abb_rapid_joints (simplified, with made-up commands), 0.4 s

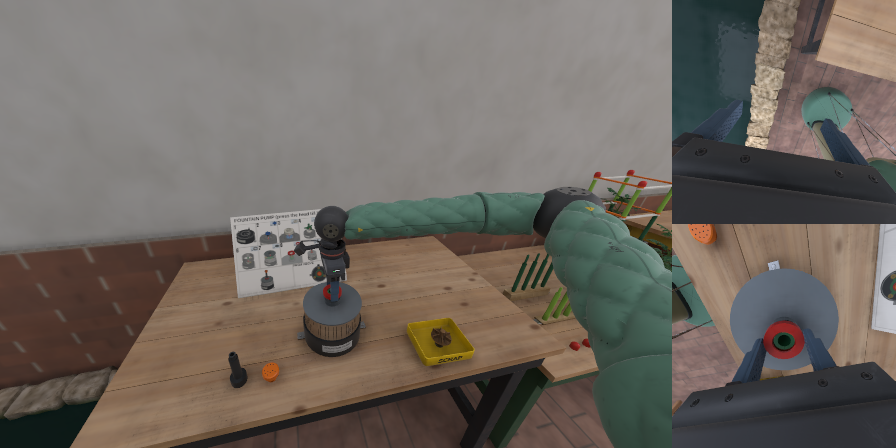R joints 97 44 -99 118 -88 84 -15, 662 -120 172, 0 0 -100, 100 -1 0, 53. L joints 114 106 -88 133 103 -113 30, 387 578 342, 0 0 -100, 0 -100 0, 110. Torso joints 626. Base. Camera 149 -16 636, 88 -19 -44, -21 -98 0
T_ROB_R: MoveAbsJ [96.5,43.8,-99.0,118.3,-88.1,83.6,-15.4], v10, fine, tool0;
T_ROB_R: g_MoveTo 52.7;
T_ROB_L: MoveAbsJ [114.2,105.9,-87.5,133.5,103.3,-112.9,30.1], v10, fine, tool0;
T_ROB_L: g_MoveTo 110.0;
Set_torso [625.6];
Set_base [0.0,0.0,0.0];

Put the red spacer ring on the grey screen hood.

T_ROB_R: MoveAbsJ [95.3,43.8,-99.6,118.3,-89.5,82.7,-15.3], v40, fine, tool0;
T_ROB_R: g_MoveTo 42.9;
